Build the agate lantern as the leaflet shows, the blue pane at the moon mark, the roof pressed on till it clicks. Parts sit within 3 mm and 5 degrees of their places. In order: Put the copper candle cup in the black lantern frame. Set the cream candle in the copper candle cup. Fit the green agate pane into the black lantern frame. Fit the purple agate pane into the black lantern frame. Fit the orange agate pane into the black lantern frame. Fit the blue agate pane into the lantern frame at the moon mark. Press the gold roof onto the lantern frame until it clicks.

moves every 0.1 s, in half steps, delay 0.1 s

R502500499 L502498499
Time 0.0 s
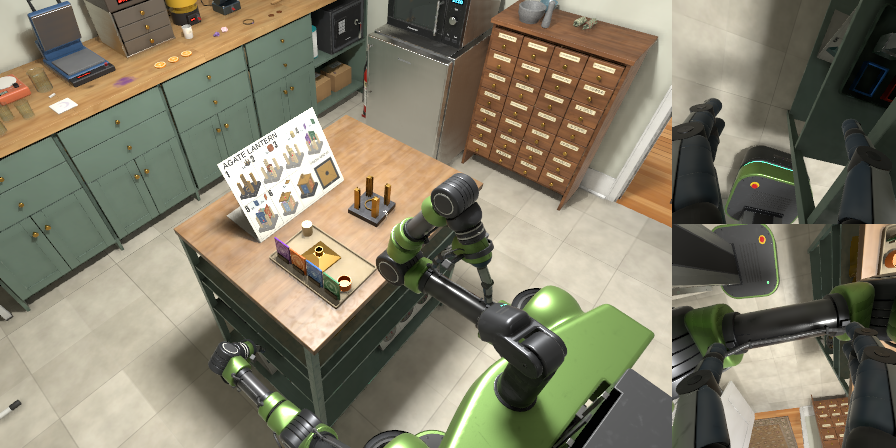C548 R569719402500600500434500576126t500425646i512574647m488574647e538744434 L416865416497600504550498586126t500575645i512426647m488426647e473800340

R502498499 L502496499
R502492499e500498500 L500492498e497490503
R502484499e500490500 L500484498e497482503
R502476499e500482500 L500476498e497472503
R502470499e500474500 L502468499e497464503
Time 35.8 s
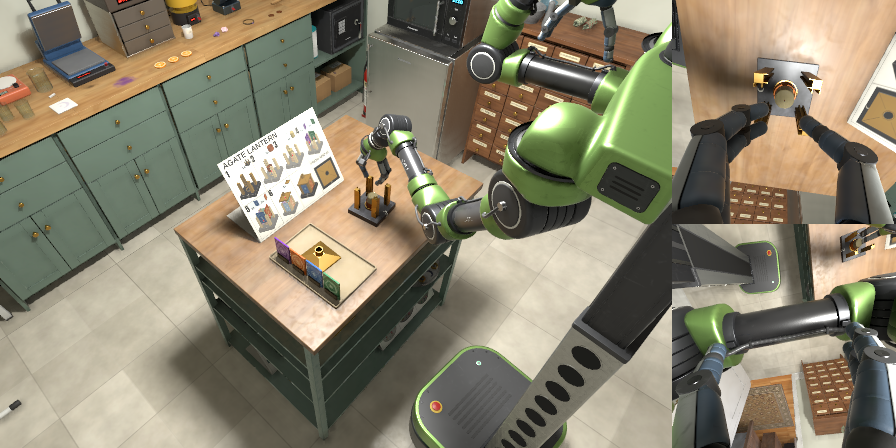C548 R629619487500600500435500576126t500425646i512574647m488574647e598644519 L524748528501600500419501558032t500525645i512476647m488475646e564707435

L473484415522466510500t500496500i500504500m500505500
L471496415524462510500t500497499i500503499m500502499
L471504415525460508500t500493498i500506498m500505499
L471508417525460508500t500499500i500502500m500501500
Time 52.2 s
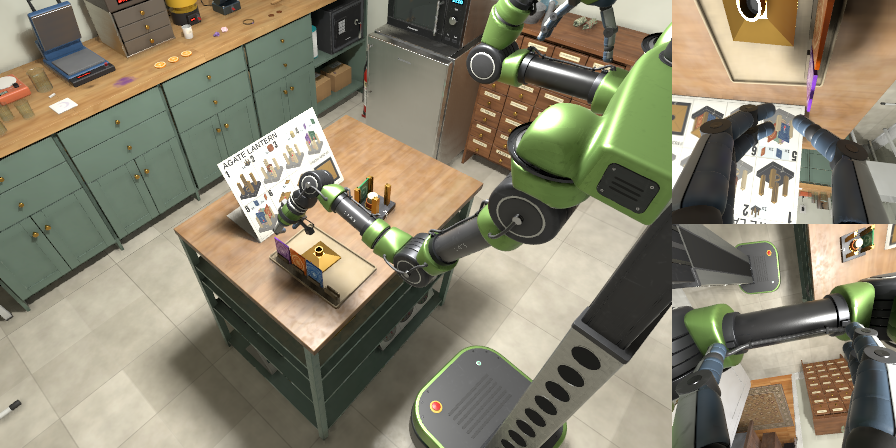C548 R629619487500600500435500576126t500425646i512574647m488574647e598644519 L455756479478590536427509433019t500518646i512482647m488483647e545713412

L487520485
L498510493500498500500
hold
hold
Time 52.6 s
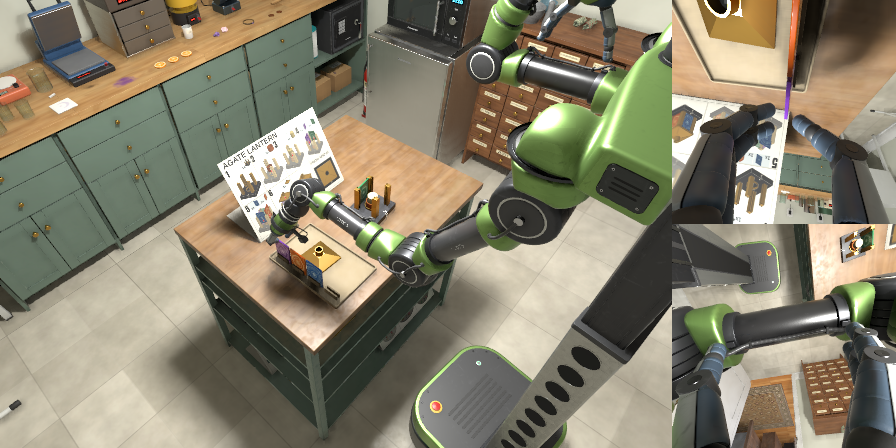C548 R629619487500600500435500576126t500425646i512574647m488574647e598644519 L451760474477591535430510429019t500518646i512482647m488483647e543713412

hold
L504516499500502500500
L504534499
L505548497
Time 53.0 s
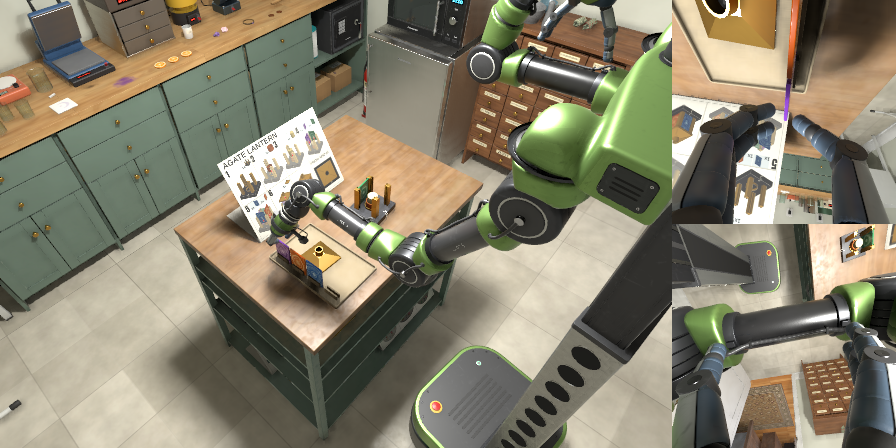C548 R629619487500600500435500576126t500425646i512574647m488574647e598644519 L451762474477591535430510429019t500518646i512482647m488483647e543713412

L502550499
L502542499
L502532499
hold
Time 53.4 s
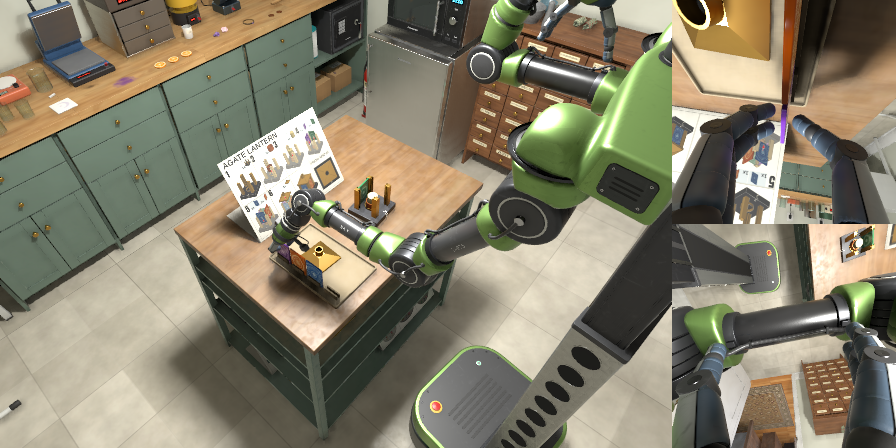C548 R629619487500600500435500576126t500425646i512574647m488574647e598644519 L451770474478591535430510429019t500518646i512482647m488483647e543713412

hold
L502500499
Lt500495500i500505500m500505500
Lt500494500i500506500
Lt500494500m500505500
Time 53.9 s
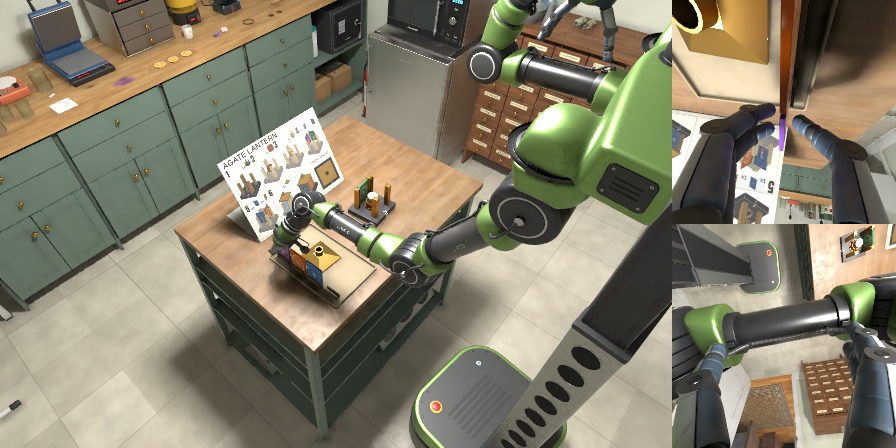C548 R629619487500600500435500576126t500425646i512574647m488574647e598644519 L451772474477591535430510429017t500517646i512483647m488483647e543713412

Lt500494500i500506500m500506500
Lt500494500i500506500m500506500
Lt500494500i500506500m500506500
Lt500498499i500502499m500501499
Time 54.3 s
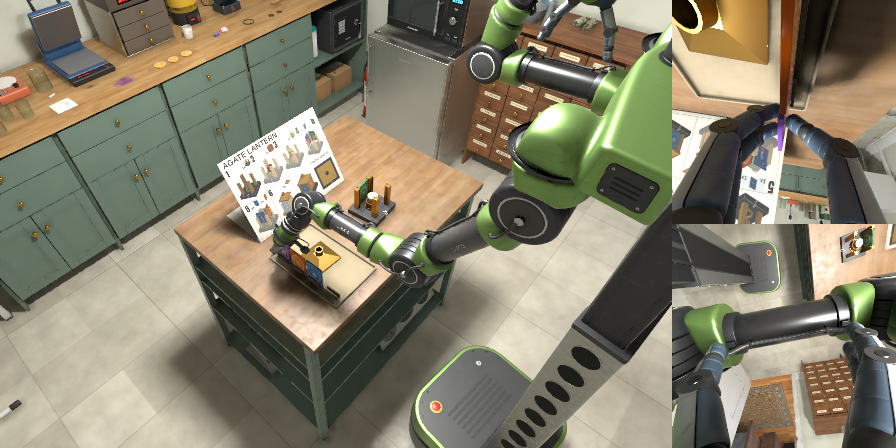C548 R629619487500600500435500576126t500425646i512574647m488574647e598644519 L451772474477591535430510429003t500510646i512490647m488490647e543713412

Lt500488494i500509496m500509496
Lt500478487i500518491m500517491
Lt500471481i500524487m500524487
hold
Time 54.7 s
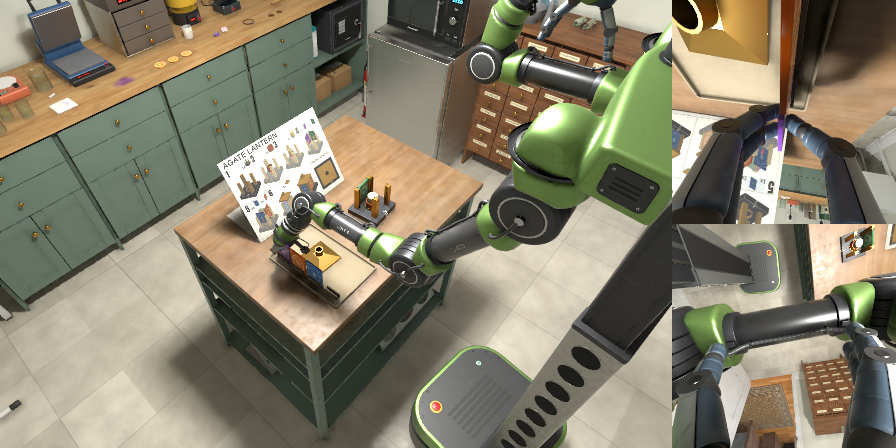C548 R629619487500600500435500576126t500425646i512574647m488574647e598644519 L451772474477591535430510429000t500508645i512491647m488491647e543713412

Lt500473483
hold
hold
L502492499
L502484499
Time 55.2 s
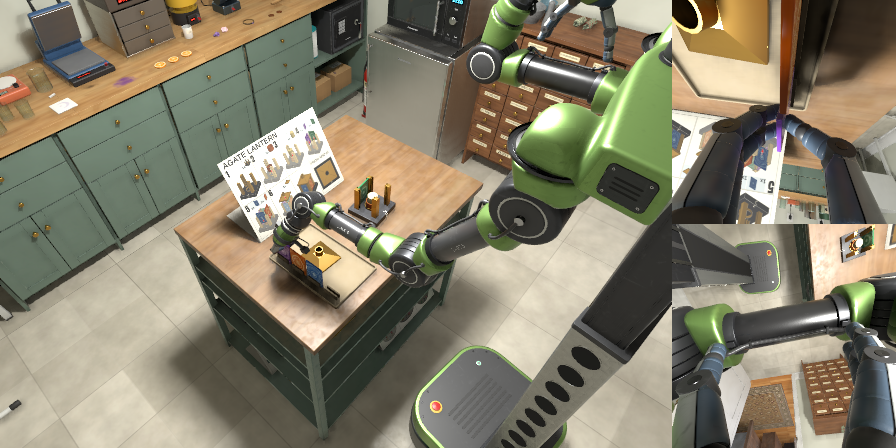C548 R629619487500600500435500576126t500425646i512574647m488574647e598644519 L451772474477591535430510429000t500507644i512491647m488491646e543713412

L502466499
L502446499
L504418501
L509402504
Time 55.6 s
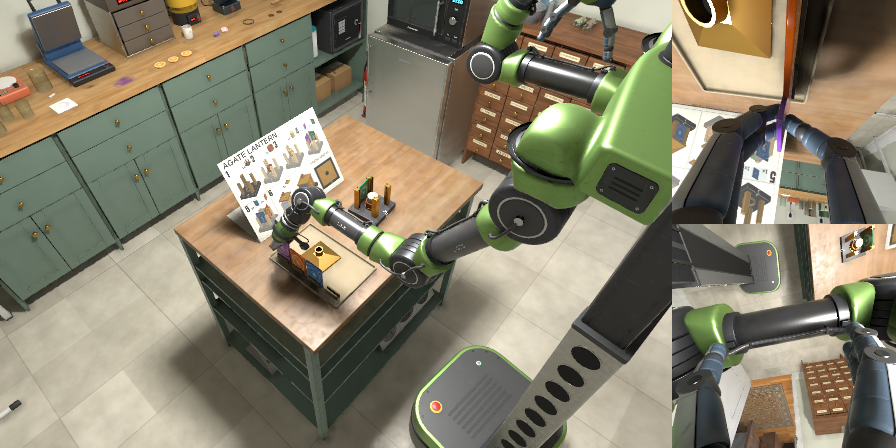C548 R629619487500600500435500576126t500425646i512574647m488574647e598644519 L451766474477591535430510429000t500507644i512491647m488491646e543713412

L527404515
L547420528502498500500
L573436546501498502500
L593448559501496502500
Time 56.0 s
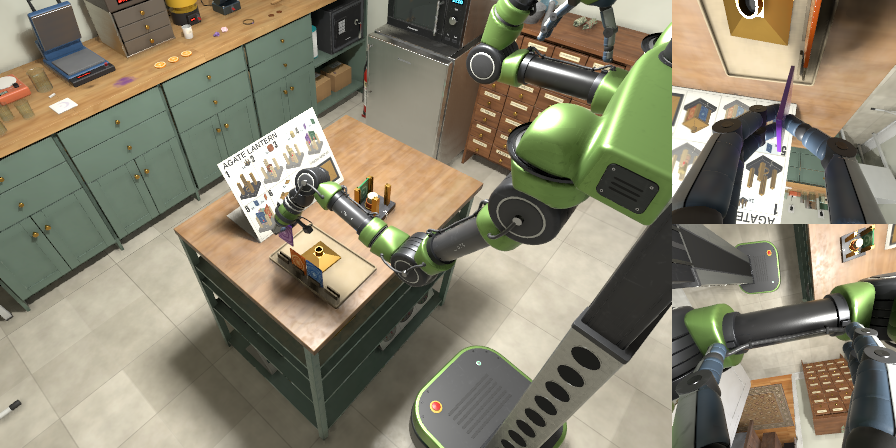C548 R629619487500600500435500576126t500425646i512574647m488574647e598644519 L456751477477591535431510429000t500507644i512491647m488491646e544713413

L605460568501496502500
L611470570501496502500
L612478572503496503500
L612480572503496503500
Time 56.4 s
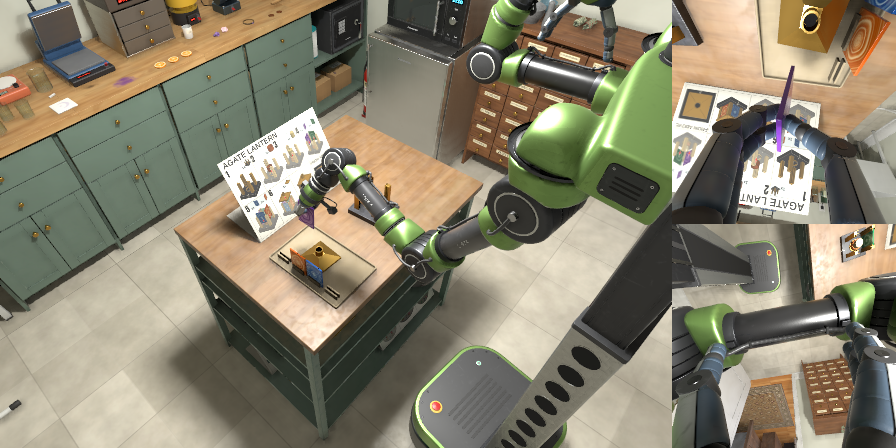C548 R629619487500600500435500576126t500425646i512574647m488574647e598644519 L474744489474590536432509427000t500507644i512491647m488491646e551714416

L612478572503496503500
L612478572503496503500t500474484i500524486
L612478572503496503500
L612480572503496503500
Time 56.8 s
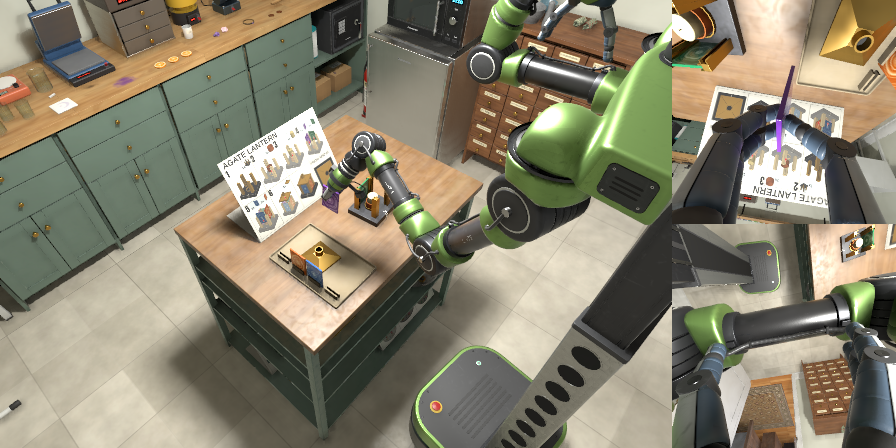C548 R629619487500600500435500576126t500425646i512574647m488574647e598644519 L493741502471588537434509426000t500507644i512492646m488491646e559715420

L614482573501496502500
L611486570501496502500
L600496563
L580506550502498500500
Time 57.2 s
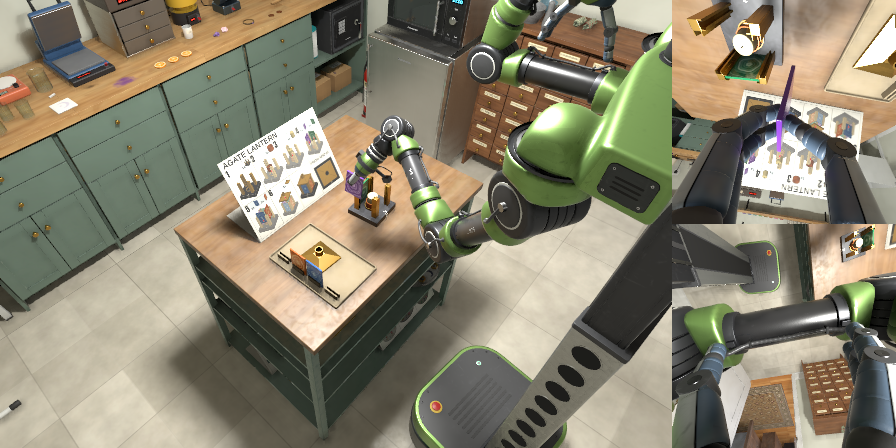C548 R629619487500600500435500576126t500425646i512574647m488574647e598644519 L512738515468587537436509424000t500507644i512492646m488491646e565713427

L554514532
L529516515
L511512505
hold
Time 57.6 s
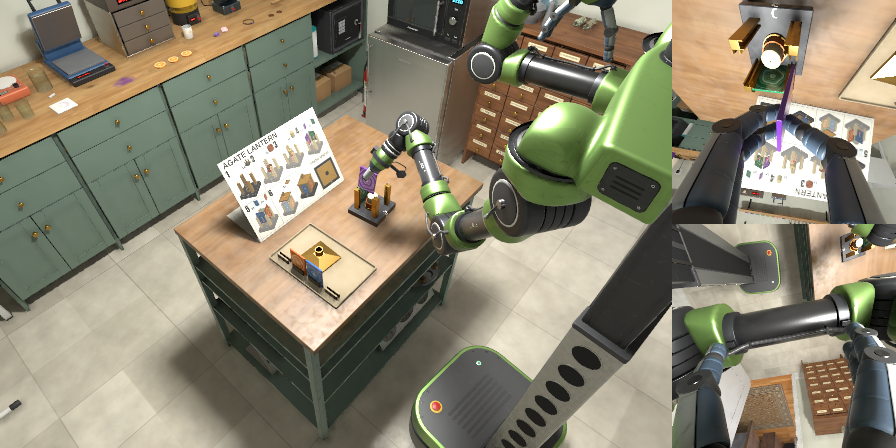C548 R629619487500600500435500576126t500425646i512574647m488574647e598644519 L521741520468587537436509423000t500507644i512492646m488491646e569711431

hold
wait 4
L499498496
hold
hold
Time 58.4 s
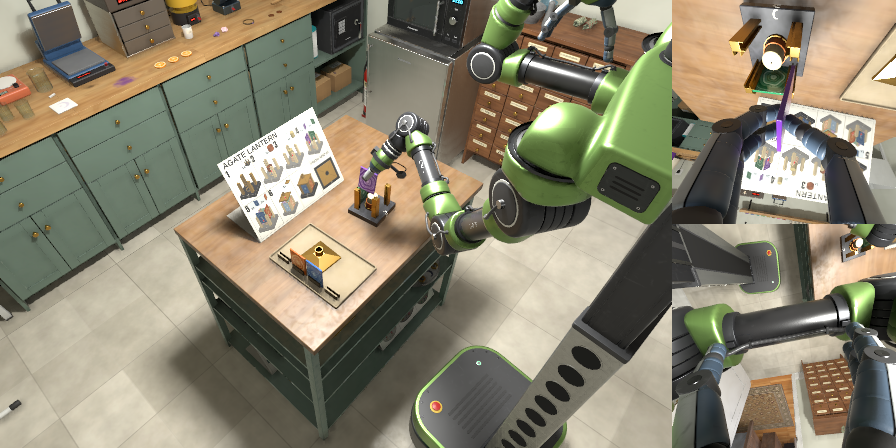C548 R629619487500600500435500576126t500425646i512574647m488574647e598644519 L521741521468587537436509424000t500507644i512492646m488491646e569711431

hold
L499506496504500499500
L499516494509500498500
L499520494509500498500
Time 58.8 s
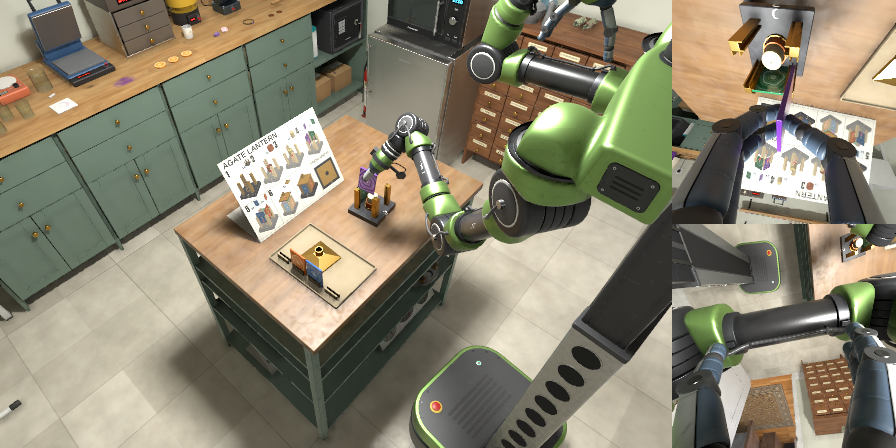C548 R629619487500600500435500576126t500425646i512574647m488574647e598644519 L521742520468587538436510424000t500507644i512492646m488491646e569711431

L501518496
L501512496t500475485m500524487
L503510495
L503510495500500498500
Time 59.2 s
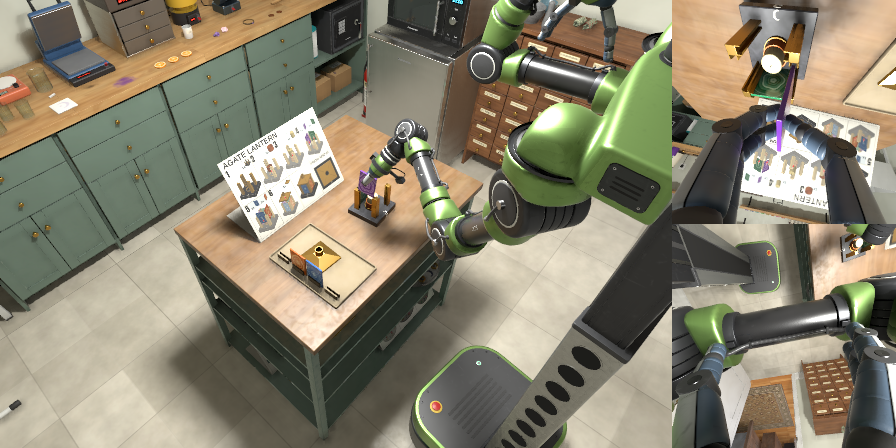C548 R629619487500600500435500576126t500425646i512574647m488574647e598644519 L521745520469586541436513424000t500507645i512492646m488491646e569713428

L500512498499500498500
L498516500497500495500
L495518503496500493500
L493526502494500490500
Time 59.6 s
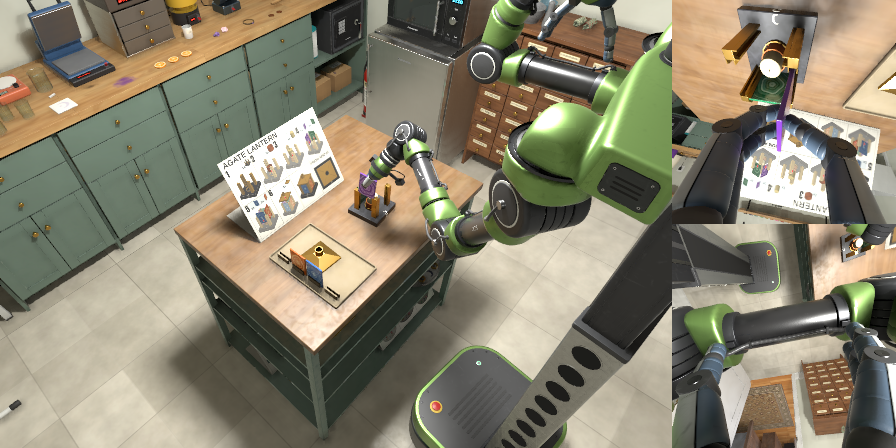C548 R629619487500600500435500576126t500425646i512574647m488574647e598644519 L521748520471587540437514424000t500507645i512492646m488491646e569713428

L493532502492502490500
L496546501
L498556500
L500564498
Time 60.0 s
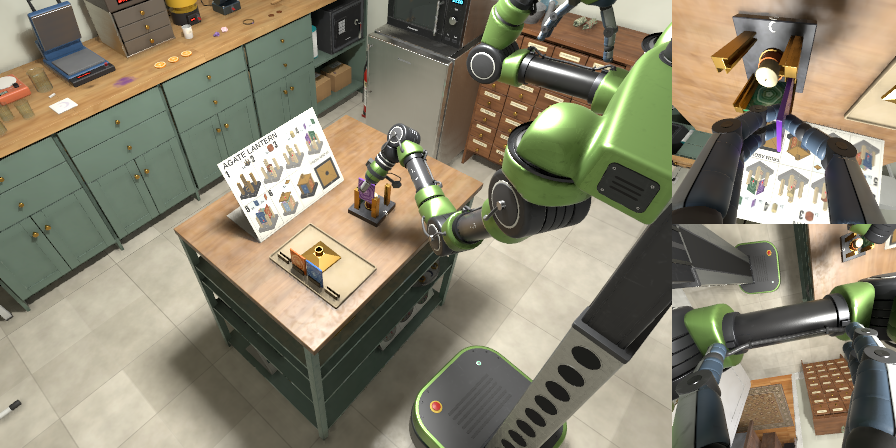C548 R629619487500600500435500576126t500425646i512574647m488574647e598644519 L520754521475590537437514424000t500507645i512492646m488491646e567711430

L501562496
L501554496
L501540496
L500526498
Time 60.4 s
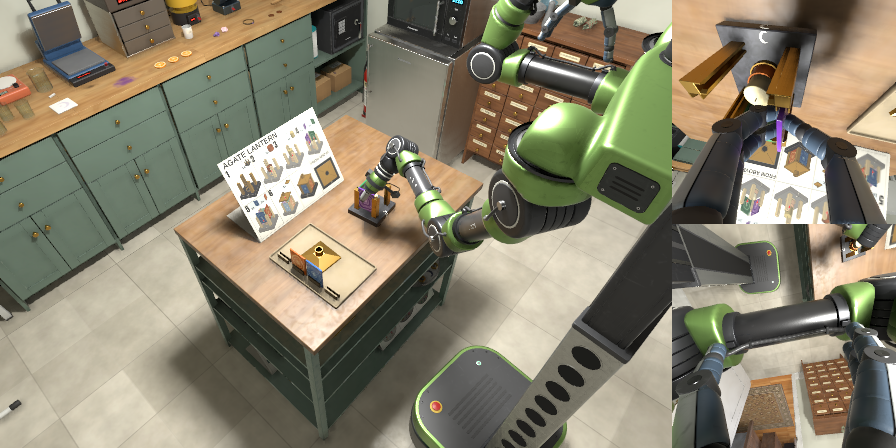C548 R629619487500600500435500576126t500425646i512574647m488574647e598644519 L520765521476590536437514424000t500507645i512492646m488491646e567711430

L500514498
hold
hold
hold
L500500498t500487494i500513494m500513494
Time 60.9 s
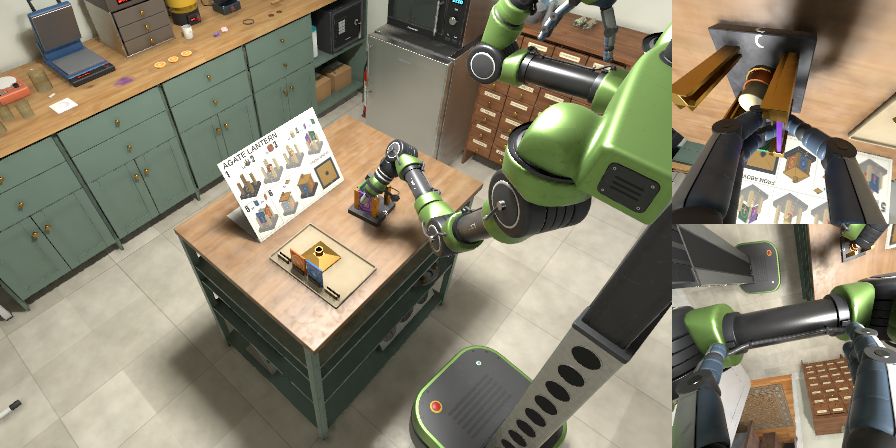C548 R629619487500600500435500576126t500425646i512574647m488574647e598644519 L519768521476590537437514424000t500508645i512492646m488491646e567711430

Lt500501500i500501500m500501500
Lt500501500i500499500m500499500
Lt500502500i500497500m500497500
Lt500503500i500496500m500496500
Lt500506500i500495500m500494500
Lt500506500m500496500
hold
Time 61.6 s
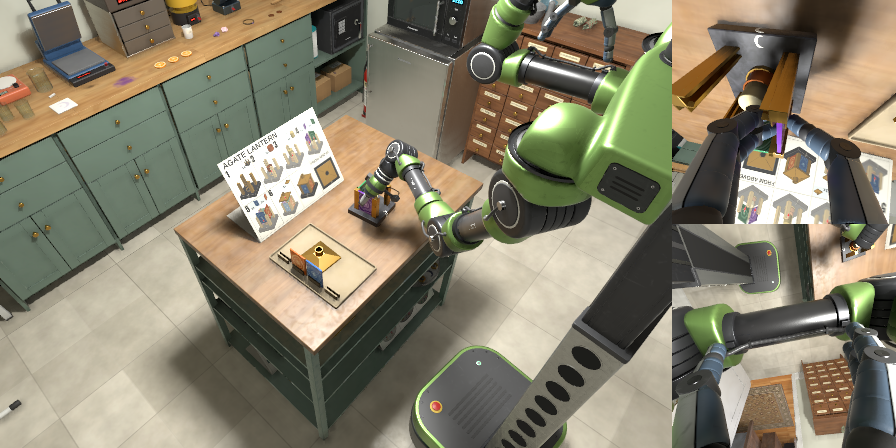C548 R629619487500600500435500576126t500425646i512574647m488574647e598644519 L519768521476590537437514424008t500512645i512487647m488487647e567711430

hold
hold
L500494498
L500490498
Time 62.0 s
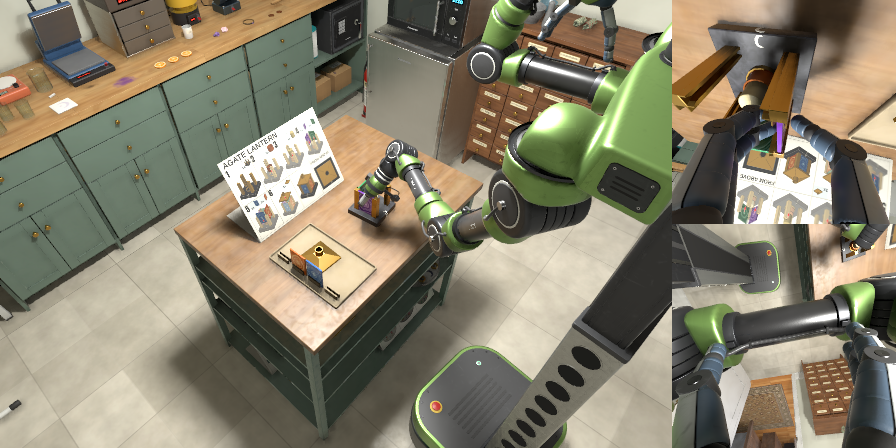C548 R629619487500600500435500576126t500425646i512574647m488574647e598644519 L520768521475590537437514424015t500516645i512485647m488485647e567711430

L500472498t500502501i500498500m500498500
L499446496
L493430488t500502500i500498500
L481428477
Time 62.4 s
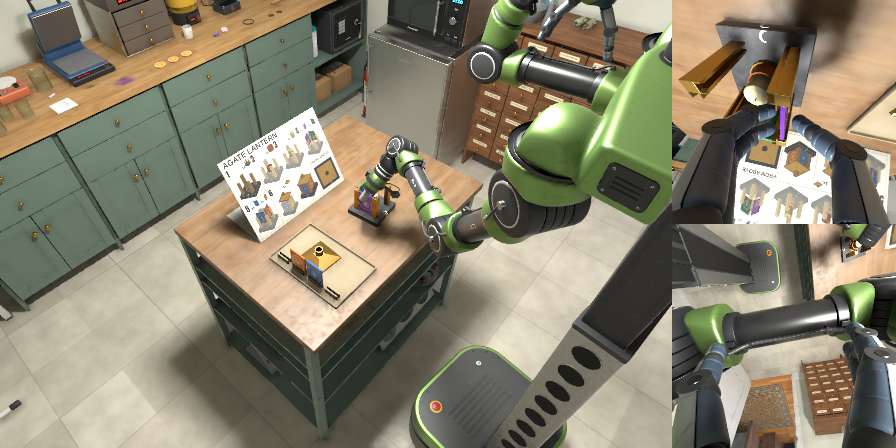C548 R629619487500600500435500576126t500425646i512574647m488574647e598644519 L519762521475590537437514424017t500518646i512483647m488483647e567711430

L463442456
L443458437498502500500
L425474418498504501500
L415488408498504501500
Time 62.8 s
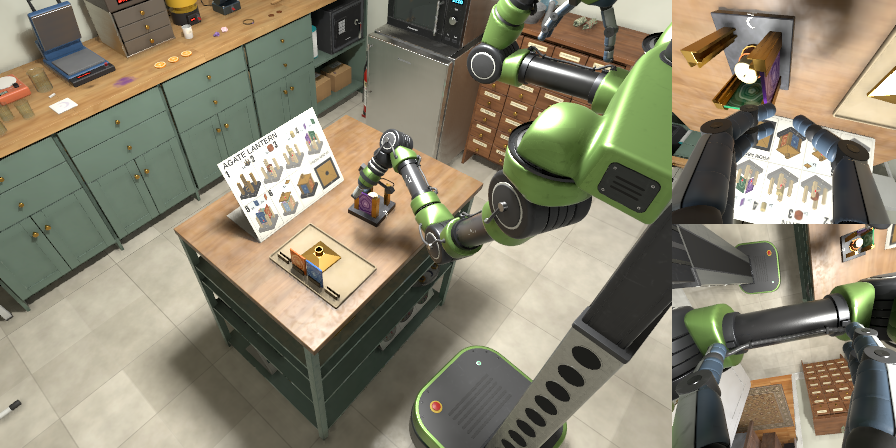C548 R629619487500600500435500576126t500425646i512574647m488574647e598644519 L512753513476590536436514424019t500518645i512483647m488483647e566713426

L410498402498504501500
L411502400498504501500
L411506400498504501500
L411506400500504502500
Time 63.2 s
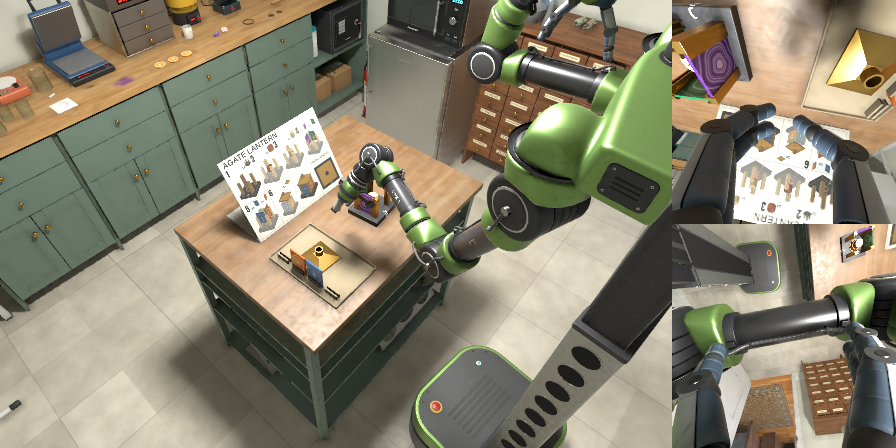C548 R629619487500600500435500576126t500425646i512574647m488574647e598644519 L497752497477590536434512426019t500518645i512483647m488483647e562717417

L410508402500504502500
L408506402498504501500
L410508402498504501500
L411510400497504503500
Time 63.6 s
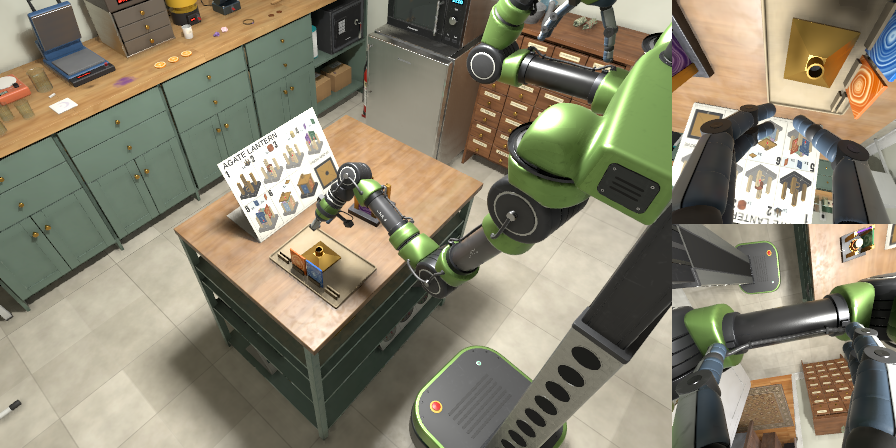C548 R629619487500600500435500576126t500425646i512574647m488574647e598644519 L481754480477591536432512428019t500518645i512483647m488483647e559720408

L417516408
L429524419498502501500
L448528442
L472526464500502502500
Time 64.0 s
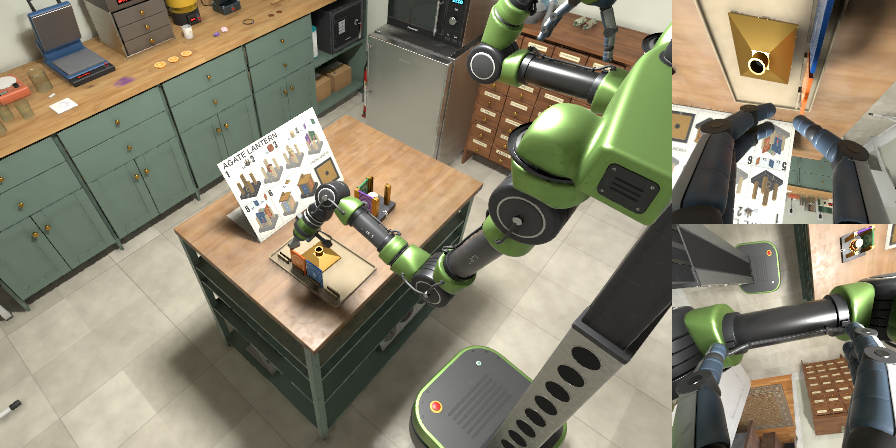C548 R629619487500600500435500576126t500425646i512574647m488574647e598644519 L467757465478591535430510429019t500518645i512483647m488483647e556720403

L488518483
hold
hold
hold
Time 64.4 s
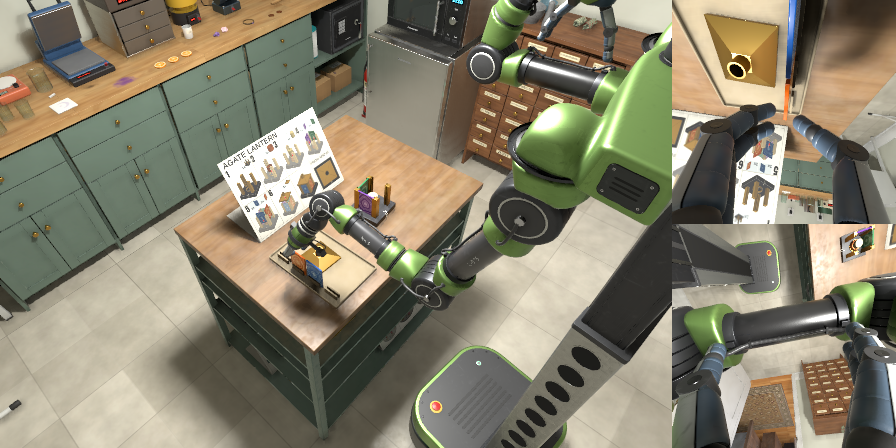C548 R629619487500600500435500576126t500425646i512574647m488574647e598644519 L464760462477591535430510430019t500518645i512483647m488483647e556721401

hold
hold
L502498500
L504498501
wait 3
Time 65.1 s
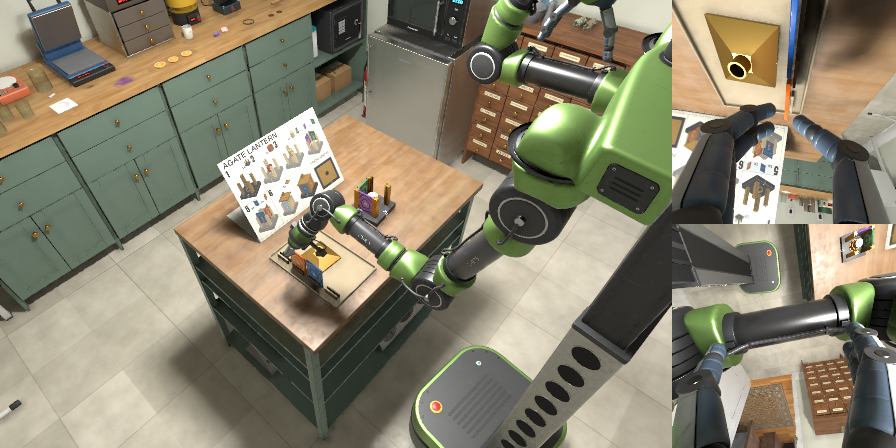C548 R629619487500600500435500576126t500425646i512574647m488574647e598644519 L464760463477591535430510429019t500518645i512483647m488483647e556721401

L502516500
L502534500
L502548499
L502548499
L502542499
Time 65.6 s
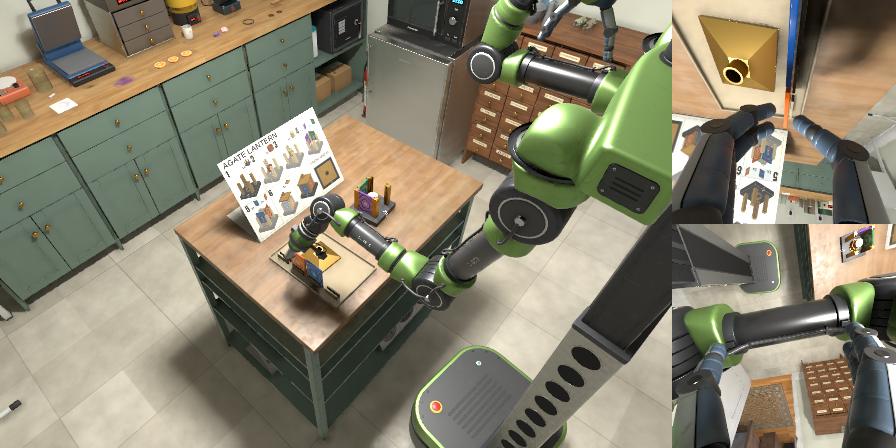C548 R629619487500600500435500576126t500425646i512574647m488574647e598644519 L464765463477591535430510429019t500518645i512483647m488483647e556721401

L502532499
L502518499
hold
hold
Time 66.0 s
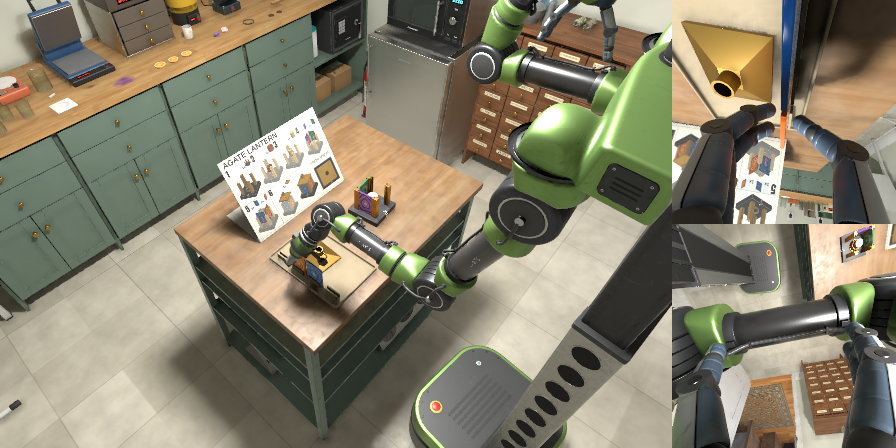C548 R629619487500600500435500576126t500425646i512574647m488574647e598644519 L464772463477591535430510430019t500518645i512483647m488483647e557721400

Lt500496500i500505500m500505500
Li500506500
Lt500496500m500505500
Lt500496500i500506500m500506500
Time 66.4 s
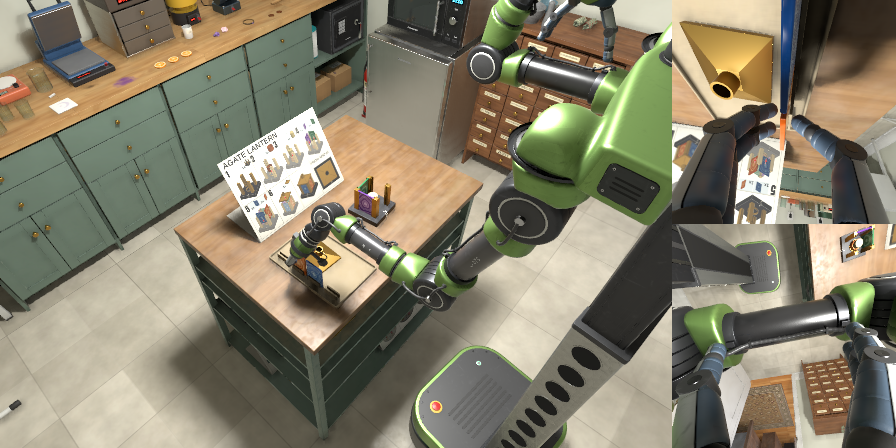C548 R629619487500600500435500576126t500425646i512574647m488574647e598644519 L464772463477591535430510429013t500516645i512486647m488485647e557721400

Lt500496500i500506500m500505500
Lt500496500i500506500m500506500
Lt500495500i500506499m500506499
Lt500496498i500505498m500504498
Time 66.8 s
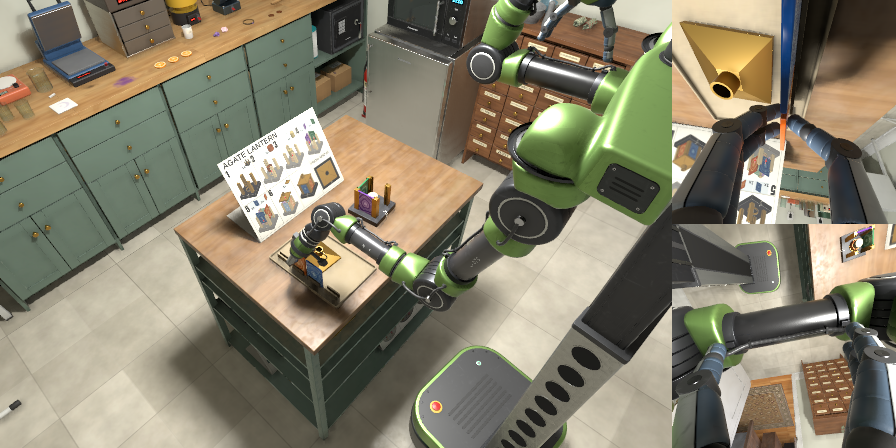C548 R629619487500600500435500576126t500425646i512574647m488574647e598644519 L464772463477591535430510429003t500512645i512492647m488491647e557721400

Lt500485492i500513493m500511494
Lt500475485i500521489m500519490
Lt500473483i500522487m500521488
Li500522488
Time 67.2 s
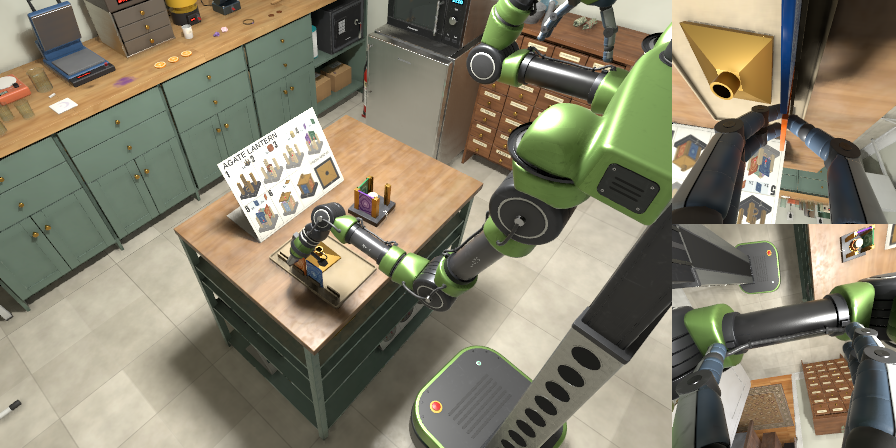C548 R629619487500600500435500576126t500425646i512574647m488574647e598644519 L464772463477591535430510429000t500510644i512494646m488493646e557721400

Li500523487
Lt500475485m500521489
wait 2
L500492498
L500484498
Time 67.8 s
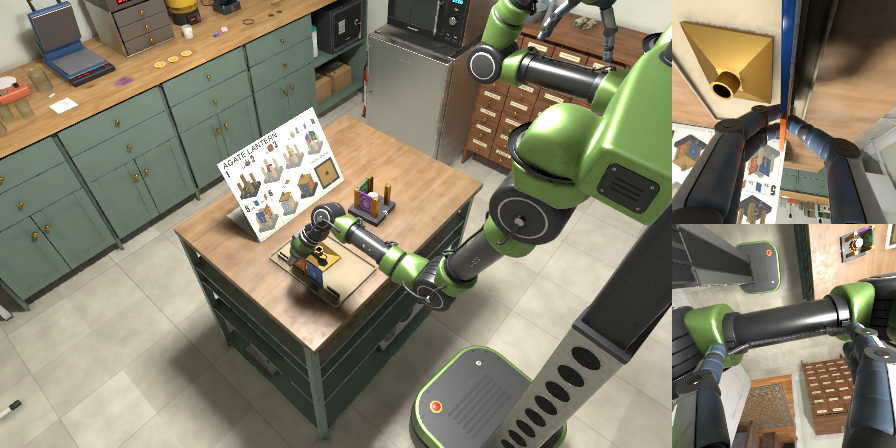C548 R629619487500600500435500576126t500425646i512574647m488574647e598644519 L464772463477591535430510429000t500509644i512494646m488493646e557721400

L500470498
L504456501
L510440509
L522426522
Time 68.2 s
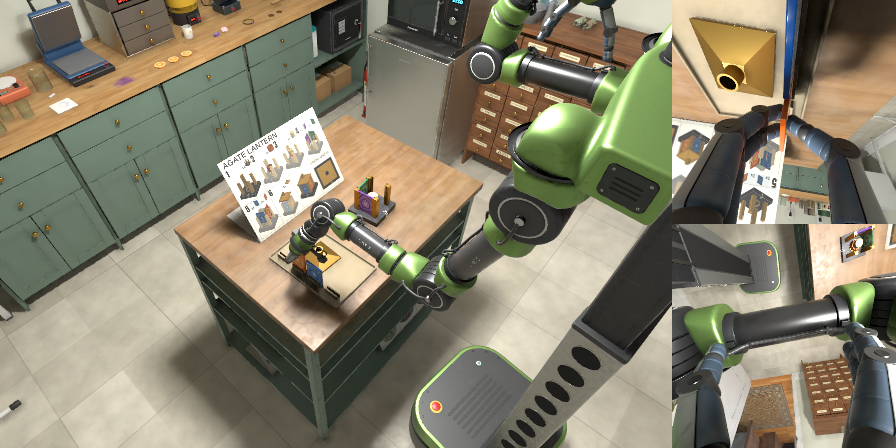C548 R629619487500600500435500576126t500425646i512574647m488574647e598644519 L464767463477591535430510429000t500509644i512494646m488493646e557721400

L541422543500498500500
L561426564
L579438583501496502500
L589450591501496502500
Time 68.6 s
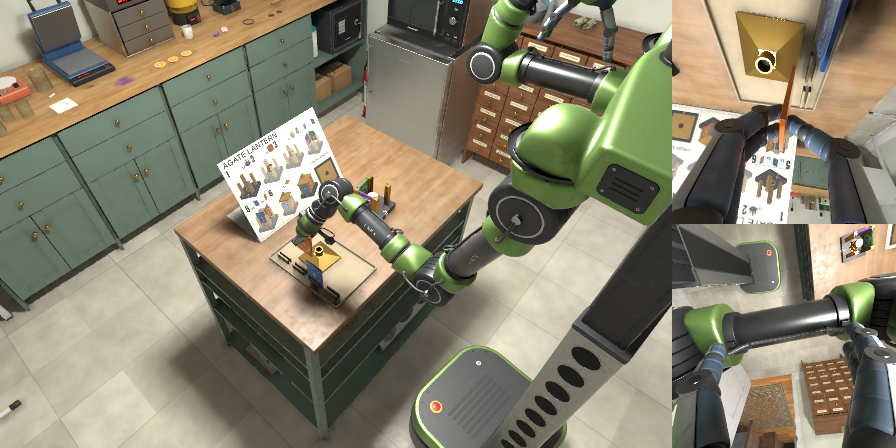C548 R629619487500600500435500576126t500425646i512574647m488574647e598644519 L471754471476591535431510429000t500509644i512494646m488493646e557720403

L594458597501496502500
L593462599501496502500
L593464599503496503500
L593466599
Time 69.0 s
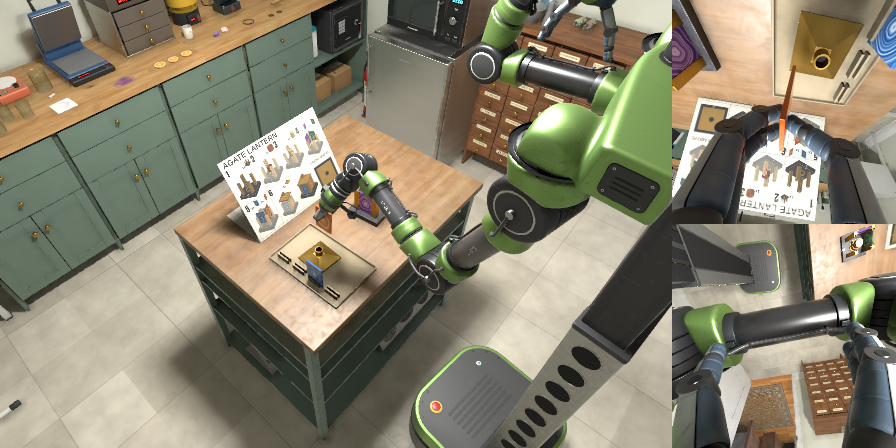C548 R629619487500600500435500576126t500425646i512574647m488574647e598644519 L487747488473590535432509427000t500509644i512494646m488493646e560719410

L593464599504498501500
L595466599504496501500
L593464599503496503500
L595466599
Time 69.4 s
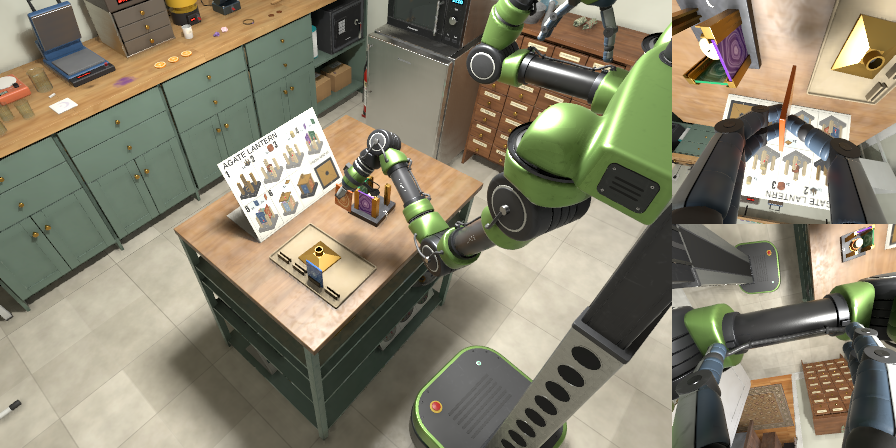C548 R629619487500600500435500576126t500425646i512574647m488574647e598644519 L503741505471589536434509426000t500509644i512494646m488493646e563716420

L594466597501496502500
L596468597503496503500
L594476597
L591488594504498501500
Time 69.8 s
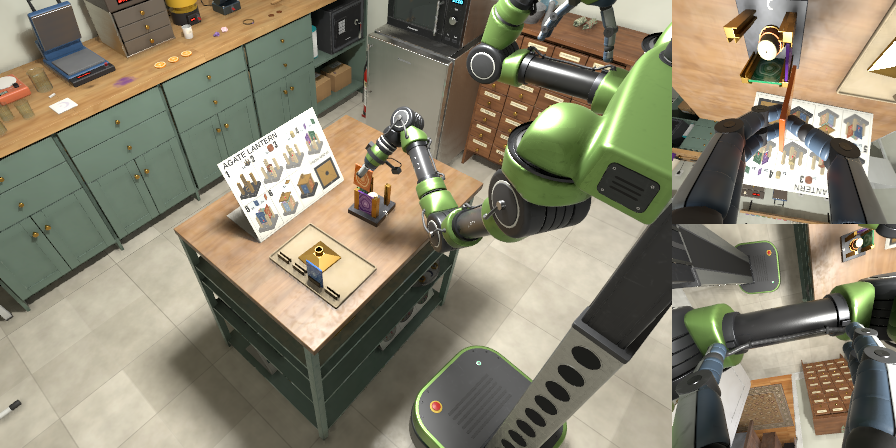C548 R629619487500600500435500576126t500425646i512574647m488574647e598644519 L519736522469587537436509424000t500509644i512494646m488493646e567710432

L576506578502498500500
L556522557
L532530530
L516526512
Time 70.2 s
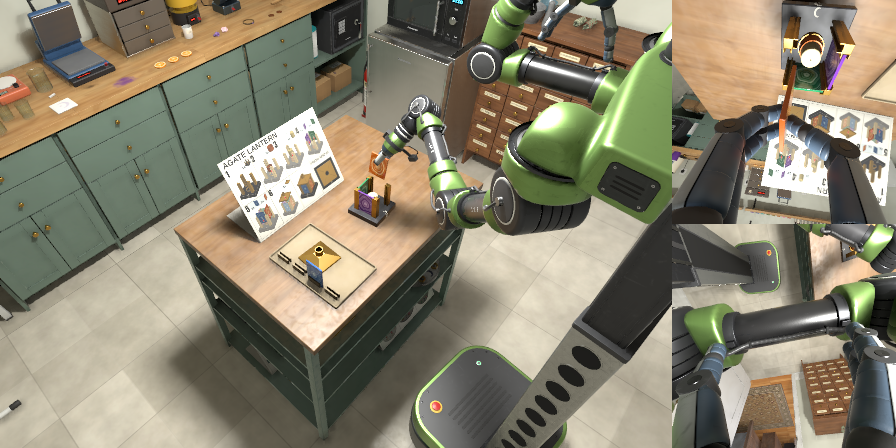C548 R629619487500600500435500576126t500425646i512574647m488574647e598644519 L532738536467587537436509423000t500509644i512494646m488493646e572702443

L506516501
hold
hold
hold
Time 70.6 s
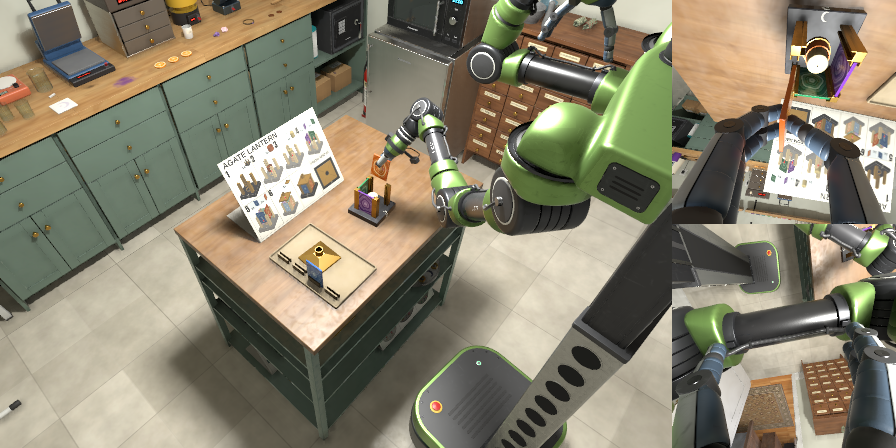C548 R629619487500600500435500576126t500425646i512574647m488574647e598644519 L533741537468587537436509423000t500509644i512494646m488493646e573702444

hold
hold
L499498496
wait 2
L499498496
hold
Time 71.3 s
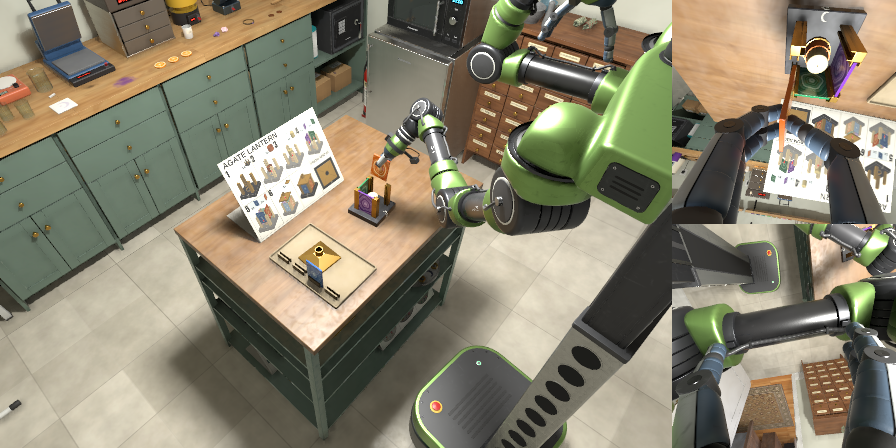C548 R629619487500600500435500576126t500425646i512574647m488574647e598644519 L533741537468587537436509423000t500509644i512494646m488493646e573702444

hold
L501506496503500497500
L503514495505502495500
L503520495505502495500
L501518496
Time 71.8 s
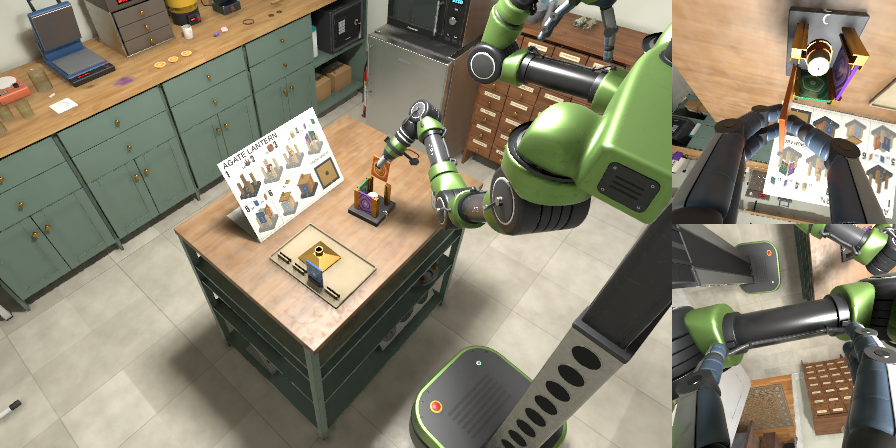C548 R629619487500600500435500576126t500425646i512574647m488574647e598644519 L533743536470587539436512424000t500509644i512494646m488493646e572702443

L501512496
L503510495
L503510495500500498500
L501512496499500498500
